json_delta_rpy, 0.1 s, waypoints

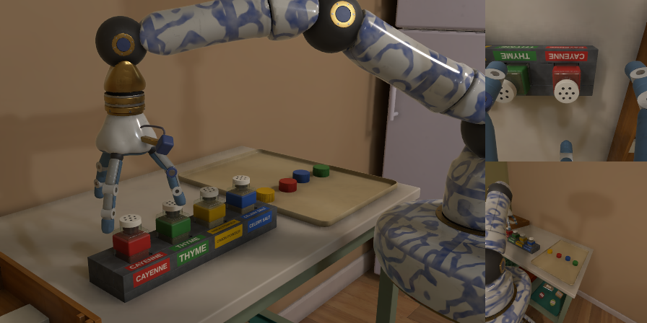R 451 476 136, 2 0 -100, 48 88 1, 142, tips 0 -82 147, 70 41 147, -70 41 147. Base. Camera -204 930 444, 64 -71 -29, -74 -67 0

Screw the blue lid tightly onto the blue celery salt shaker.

{"arm": {"position": {"x": -0.1, "y": -2.8, "z": 2.0}, "rotation": {"roll": -0.3, "pitch": 0.1, "yaw": -0.4}, "thumb": {"thumb_x": 0.0, "thumb_y": 7.0, "thumb_z": 0.0}, "index": {"index_x": -2.0, "index_y": -1.0, "index_z": 0.0}, "middle": {"middle_x": 2.0, "middle_y": -2.0, "middle_z": 0.0}}, "base": {"forward": 0.8, "left": -0.7, "turn_left": 0.0}}
